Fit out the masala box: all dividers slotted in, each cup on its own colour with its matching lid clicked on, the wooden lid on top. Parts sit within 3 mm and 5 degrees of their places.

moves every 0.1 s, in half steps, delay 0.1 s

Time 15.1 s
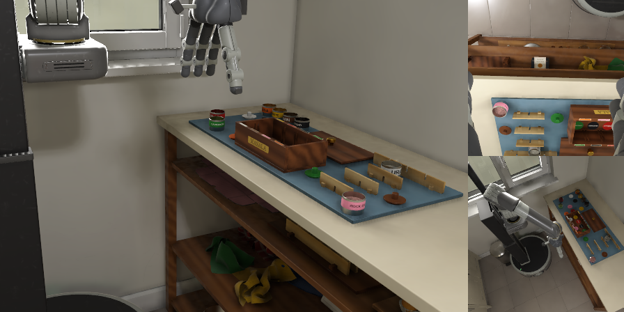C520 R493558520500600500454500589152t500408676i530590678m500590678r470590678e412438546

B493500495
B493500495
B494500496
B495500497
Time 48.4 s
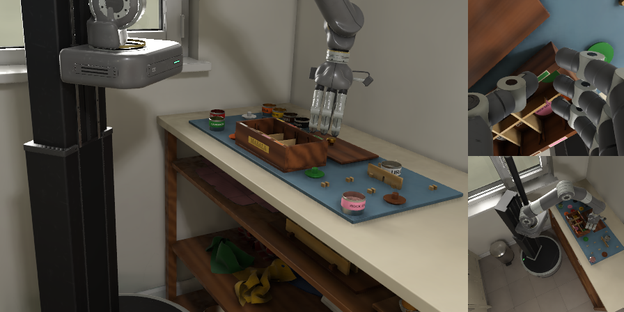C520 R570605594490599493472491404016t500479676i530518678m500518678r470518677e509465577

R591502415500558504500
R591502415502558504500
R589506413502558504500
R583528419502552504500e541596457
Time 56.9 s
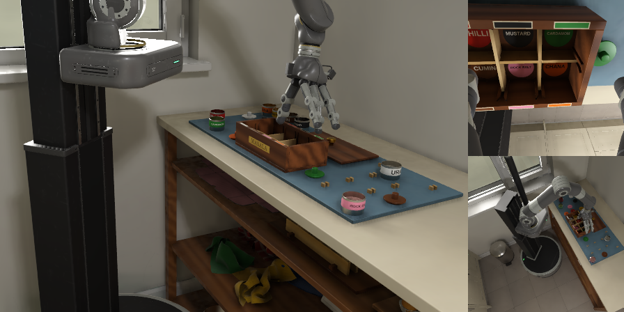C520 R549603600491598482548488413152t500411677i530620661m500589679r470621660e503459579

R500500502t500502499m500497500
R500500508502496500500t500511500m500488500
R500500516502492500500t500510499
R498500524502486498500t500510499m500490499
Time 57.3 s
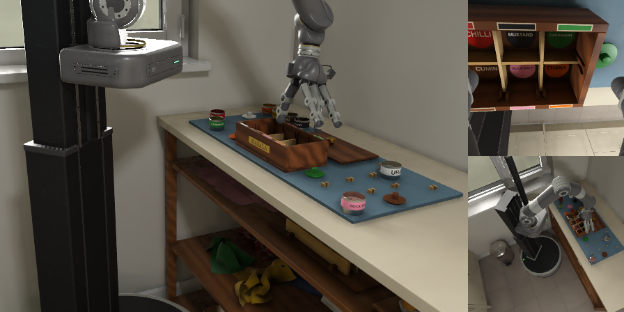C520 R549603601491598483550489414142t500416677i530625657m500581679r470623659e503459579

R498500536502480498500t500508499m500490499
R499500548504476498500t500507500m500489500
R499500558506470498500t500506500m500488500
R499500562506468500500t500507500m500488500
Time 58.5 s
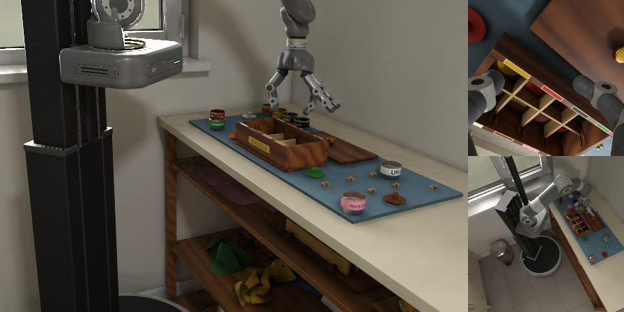C520 R549603640502600492594496466072t500444676i530625657m500539678r470623659e505463590

R499500566506466502500t500511500m500488500
R501504564508466502500t500512500m500495500
R501512560506468502500t500512500m500495500
R499522552504472502500t500512500m500496500
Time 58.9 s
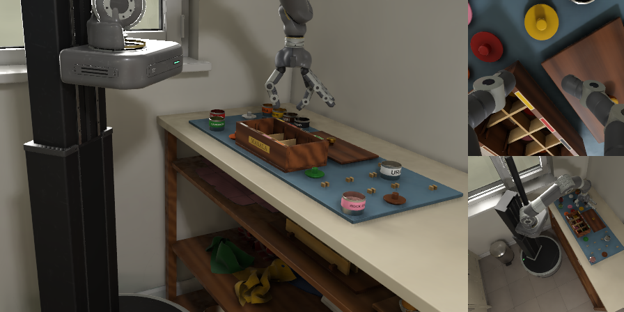C520 R549603653502600497599498489050t500454676i530625657m500527678r470623659e508468593

R499532544504478502500t500512500
R500542530504484502500t500513500
R500546520504490500500t500504499i500499501m500494498r500501499
R500544510502496500500t500511496i500496503m500480493r500499501
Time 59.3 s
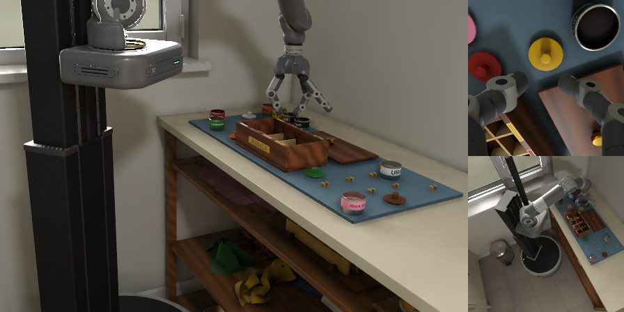C520 R549612663500600499600500508030t500470676i530625657m500523678r470623659e512477598

R500540504500498500500t500504499i500499500m500497499r500502498
R500530500t500511497i500498502m500490496r500499500
R500520500t500499502i500503497m500512504r500503497
R500508500t500498502r500505496
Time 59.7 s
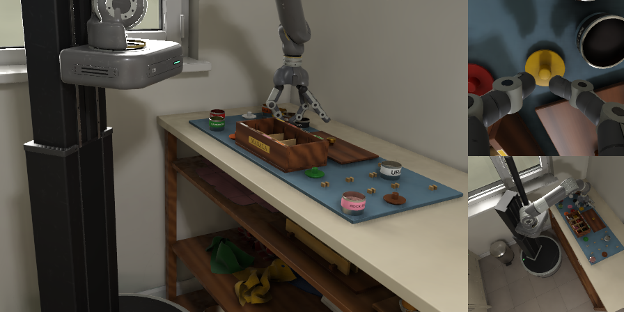C520 R549619664500600500600500509014t500476674i530623659m500513675r470621660e515483601

Ri500501499r500503497
Rr500504496
Ri500503497r500502498
R500502498t500504500i500503497m500496500
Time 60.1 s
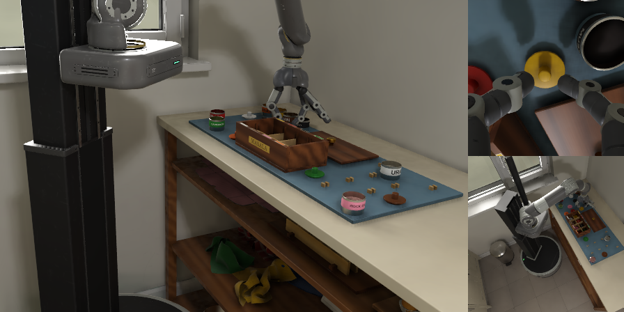C520 R549620665500600500600500509025t500475676i530622659m500523678r470623658e515483601

R498514498t500505500m500495500
R498524498t500505500m500495500
R500520500t500505500m500495500
R500508500t500505500m500495500
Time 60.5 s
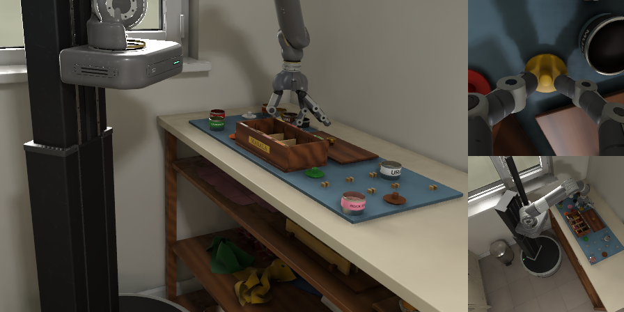C520 R549624664500600500600500509016t500479676i530621660m500519678r470625657e515485602

Rt500505500m500495500
R500502498t500503499m500495498
Rt500508496i500501499m500485493r500495505
Rt500514493i500497503m500476488r500493506
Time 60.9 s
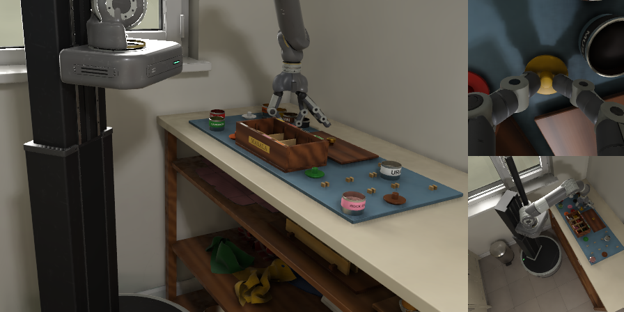C520 R549624664500600500600500509012t500482676i530621660m500517679r470625657e516486602

Rt500516493i500493505m500474488r500493506
Ri500492506r500492506
R500496500i500492506r500492506
R498474502i500492505r500492506e498486488
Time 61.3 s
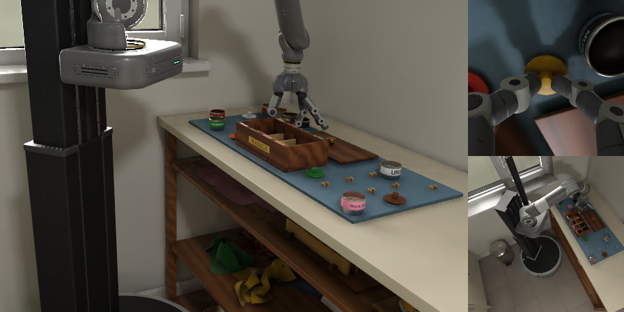C520 R549624664500600500600500509009t500483675i530613666m500515677r470615665e516486602

R498450506i500494504r500492505
R498442528500498500500r500492505
R495448558500496500500i500495503r500494504
R495470594500494500500i500496502r500494504
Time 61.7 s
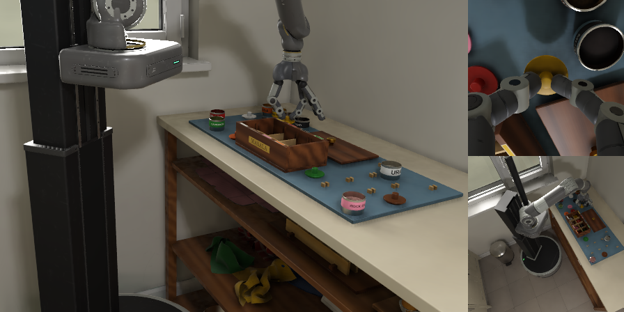C520 R549614669500600500599500510009t500483675i530606671m500515678r470605671e514481601

R494492618500492502500
R492500628500490502500i500497501r500499500
R492500620500490500500i500497502
R491500592500492500500i500496502r500501499
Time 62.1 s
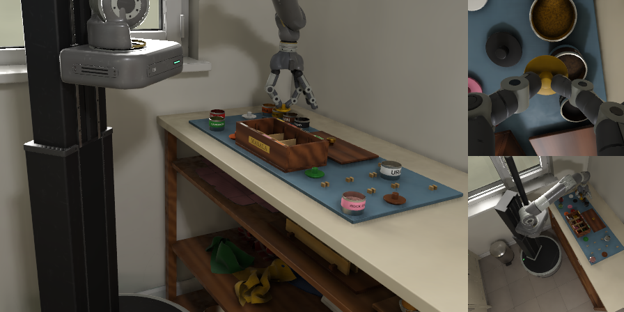C520 R547612694499600500599501517009t500483675i530601674m500515678r470601674e511490616

R495500562r500497501
R500500530
Ri500499500r500496502
Ri500498500r500496502
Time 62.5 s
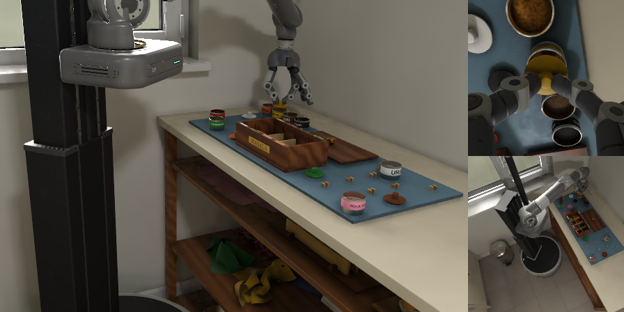C520 R546612706498600499598502519009t500483675i530598675m500515678r470599675e508499627

hold
R500500500i500498501
R500506502500498500500
R500514502
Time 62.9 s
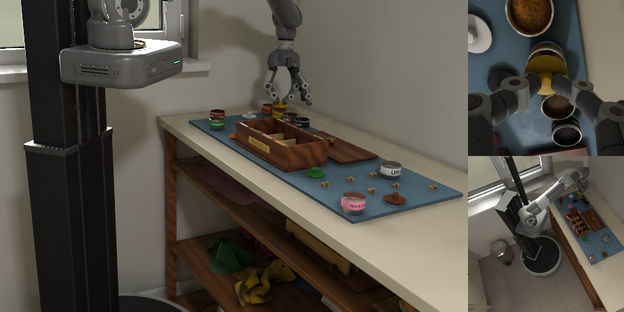C520 R546612706499600500598501519009t500483675i530595676m500515678r470596676e508498627

R500518500
R500518500
R500518500
R500518500
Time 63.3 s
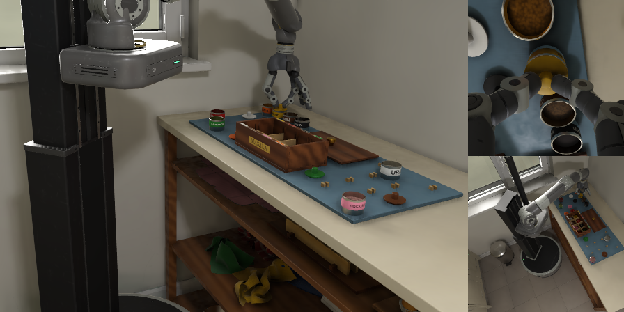C520 R546616706498600499598502520009t500483675i530595676m500515677r470595676e508501628

R498520500
R498522500
hold
hold
R500498500e506500492
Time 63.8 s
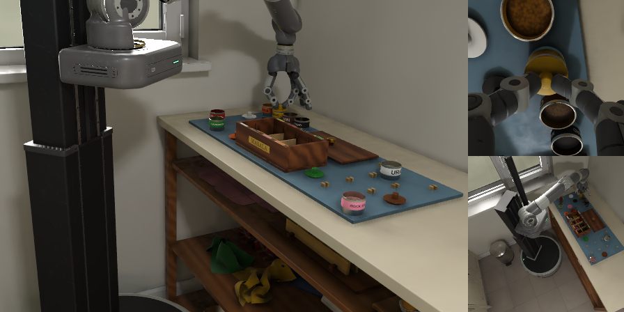C520 R546616706499600500598501520009t500483675i530595676m500515677r470595676e508502628

R498472496e504480486
R498436484502494500500
R492412466502484498500
R487414432500470498500
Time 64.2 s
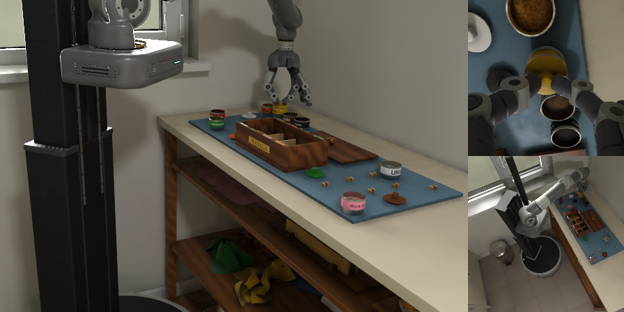C520 R546610705499600500598501522009t500483675i530595676m500515678r470595676e509496625

R483432406500458498500
R481458386500452498500
R476482376500448498500e501432402
R476496376500446500500e501446402
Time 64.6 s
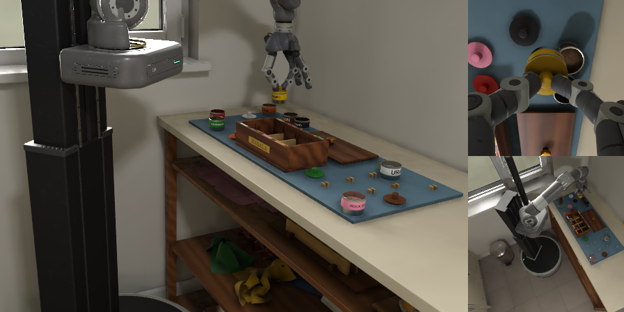C520 R543596690501600501589499545009t500483675i530595676m500515678r470595676e508475607

R478500376500446500500e495452404
R478500376500446498500e489456404
R476500378502446500500
R479500386502450500500
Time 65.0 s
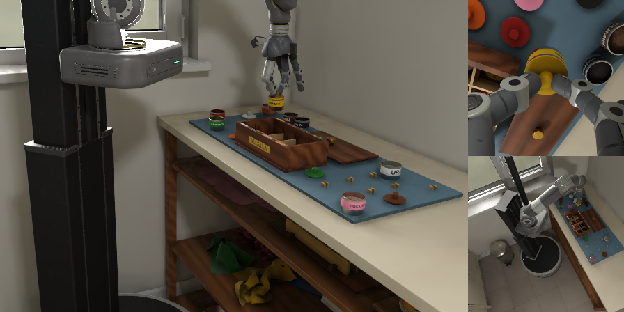C520 R538595659503600503559496580009t500483675i530595676m500515678r470595676e506464586

R483500398500458500500
R487500428500470500500
R491502458500482502500
R498502482498492502500
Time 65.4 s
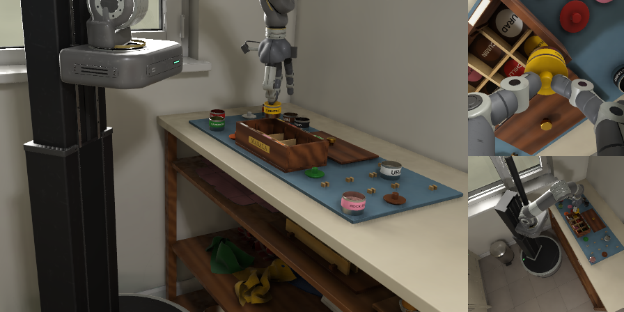C520 R533595637503600506530494595009t500483675i530595676m500515678r470595676e502457569

hold
hold
hold
hold
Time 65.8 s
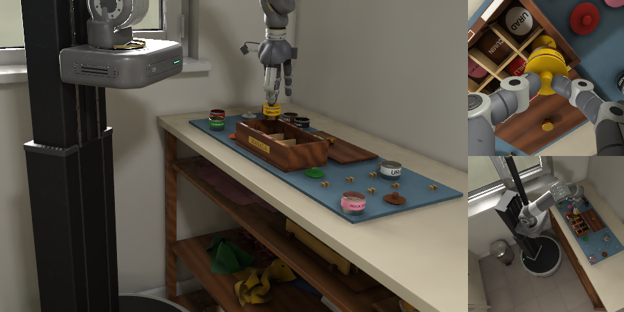C520 R533595635502600505527495596009t500483675i530595676m500515678r470595676e502457567

R502526500500500502500
R502554502
R502570504500502502500
R502570504
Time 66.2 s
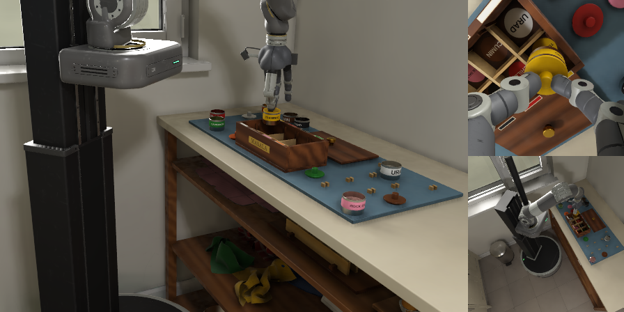C520 R533601635500600505527495596009t500483675i530595676m500515678r470595676e505461569

R500556502e528536514
R500534500e518524506
R500516500e506508504
Re502500502
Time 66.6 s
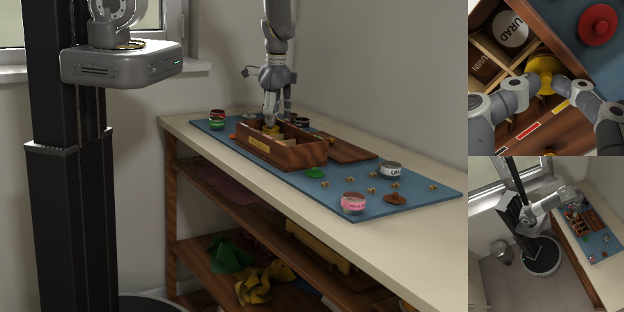C520 R534613636500600505528495596009t500483675i530595676m500514677r470595676e512469572

hold
hold
hold
Rt500512495m500481492
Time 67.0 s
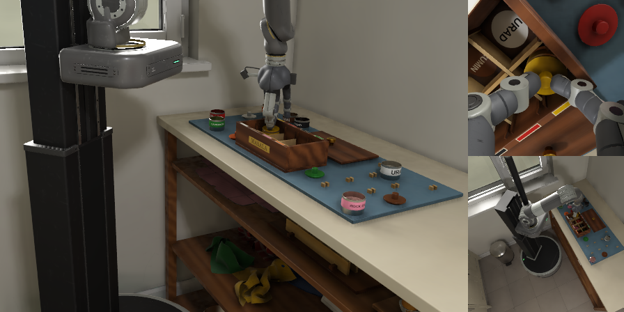C520 R534614636501600506528494596009t500482675i530595676m500514677r470595676e512469572

R502502500t500504499m500494498
R502500500t500499500m500501500
R500498500t500498500m500502500
Rt500497500m500503500
R502492500t500496500m500505500
R500476502t500494499i500515492m500508500r500514492
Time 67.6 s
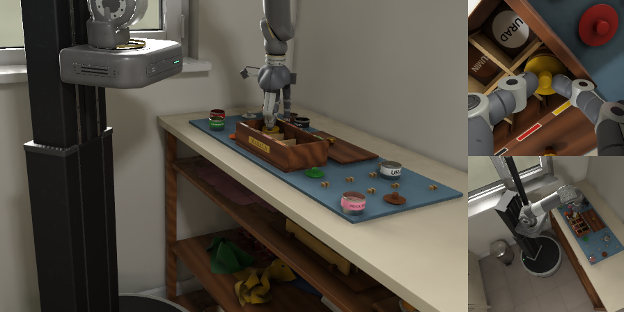C520 R533613636500600505528495596013t500479676i530595676m500516678r470595676e512469572

R496462508500504500500t500496500i500517491m500509500r500520488
R488464528498514500500i500516490m500504500r500520487
R479476550496526502500i500515489r500515489
R471492572494536502500i500513490r500511492
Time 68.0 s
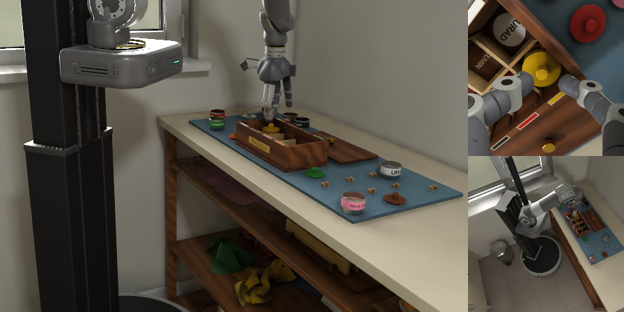C520 R533607638501600505532495594026t500475676i530610668m500524678r470613666e509465573

R469512580494540502500i500510492
R475540564494532500500r500503497
R484562538498520500500r500501499
R492562516500508500500i500501499
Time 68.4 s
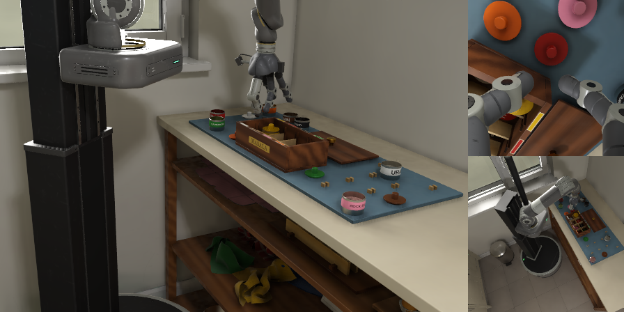C520 R526610654500600500557500582026t500474676i530623658m500524678r470624658e509468590

R498548504
R500524500
R500508498
hold
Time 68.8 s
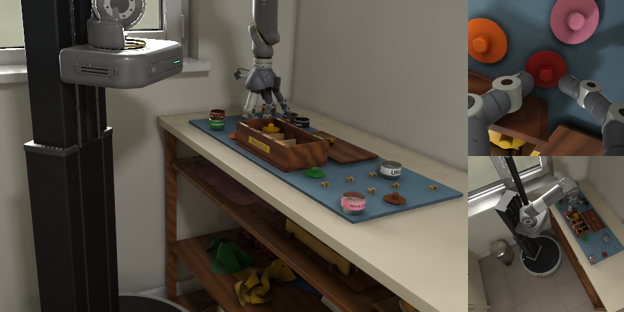C520 R526620656500600500560500580026t500474676i530624657m500524678r470625657e512474596

hold
R500510500t500504500m500497500
R500522502500502500500t500505500m500496500
R500520502t500505500
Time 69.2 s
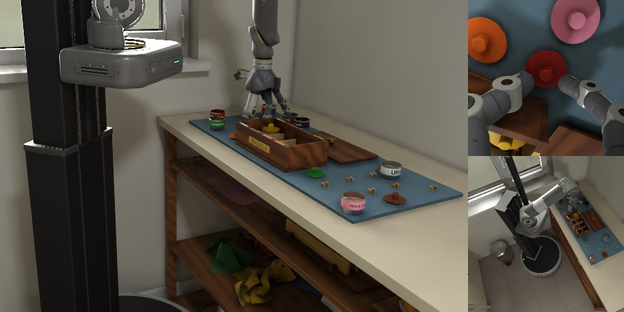C520 R526621656500600500559500580025t500475676i530624657m500523678r470625657e512475596

R500510500t500505500m500496500
Rt500505500m500496500
Rt500505500m500496500
Rt500505500m500496500
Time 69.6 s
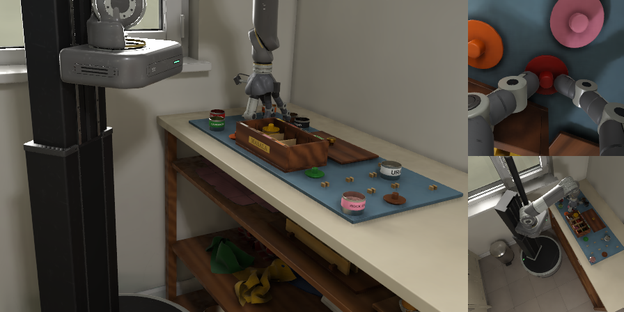C520 R526624656500600500560500580014t500481676i530624657m500519678r470625657e513477597

Rt500503499m500496499
Rt500509496i500495505m500486494r500494505
Rt500514493i500493506m500477489r500493506
R500496500t500515492i500493506m500475488r500492506
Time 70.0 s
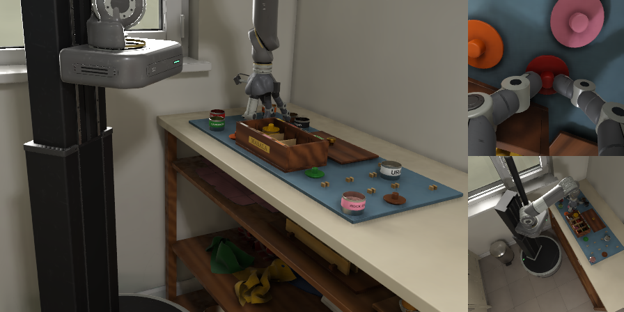C520 R526624656500600500560500580011t500483676i530624658m500517678r470623658e513477597

R498478502t500516493i500492506m500475489r500492506
R492460506500502500500i500492506r500492506
R476448522500508500500i500492506r500492505e482472494
R461446543500514500500i500492505r500492505e476472508
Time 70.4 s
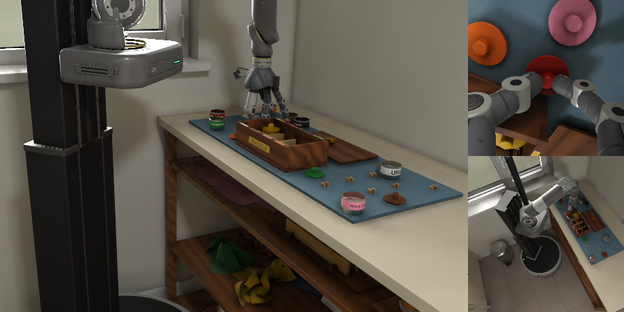C520 R524618657500600500561500579009t500484675i530612667m500516677r470612667e511473596

R443464563500520502500i500492505r500492505e470482538
R427484577500524502500r500492505e471494562
R421496585498526500500i500494503r500492505e471504570
R421500585498528500500
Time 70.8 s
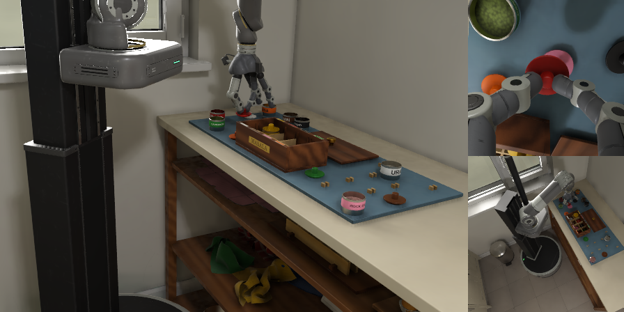C520 R511611672500600500573500568009t500484675i530604672m500516677r470602673e505469604

R423502579500526502500i500496502
R429500573502524502500i500496502r500499500
R449498555502518500500
R466498536500512500500
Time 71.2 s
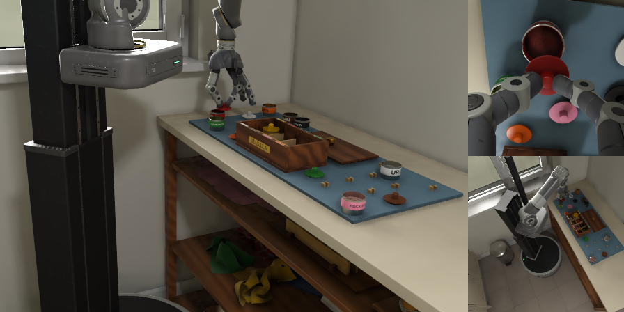C520 R494612689499600499585501552009t500484675i530598675m500516677r470598675e498472619

R482500516i500497501r500498501
hold
R500500498502500500500
hold
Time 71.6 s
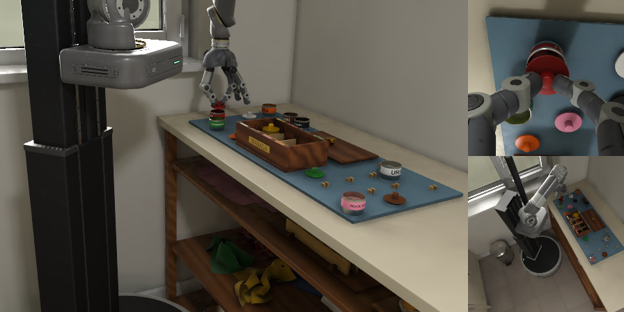C520 R491612692499600499587501549009t500484675i530595676m500516677r470596676e495473623

hold
R498508502502500498500
R496516502502500496500
R496518502
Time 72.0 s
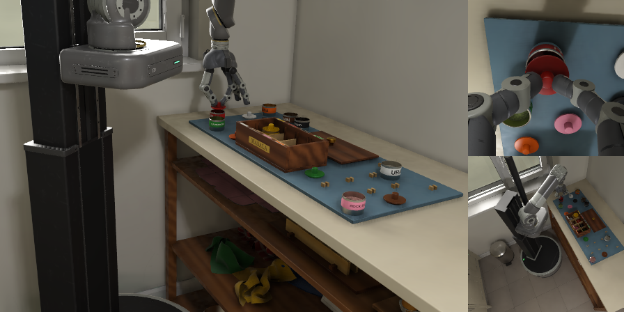C520 R491613693500600500587500549009t500484675i530595676m500516677r470596676e495473623

R498518500
R502520498
R502518500
R500520500
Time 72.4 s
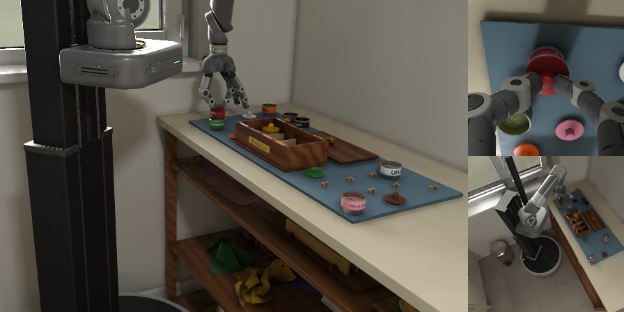C520 R490616693501600501587499549009t500484675i530595676m500516677r470596676e495474625

R502522500
R502522500
hold
hold
R502500498
